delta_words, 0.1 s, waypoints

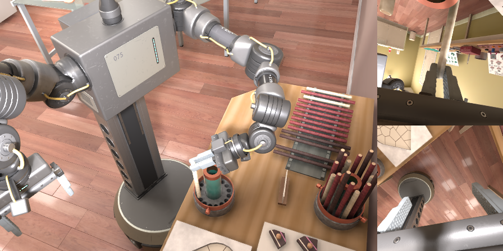R -358 565 322, 0 100 0, -70 0 -71, 110. L -57 749 548, -91 40 -9, 9 0 -100, 13. Base. Camera 1813, -7 73 68, 100 10 0

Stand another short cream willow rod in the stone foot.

R left 1 L right 6 down 11 away 12 tipleft 1 close 13 B501500500
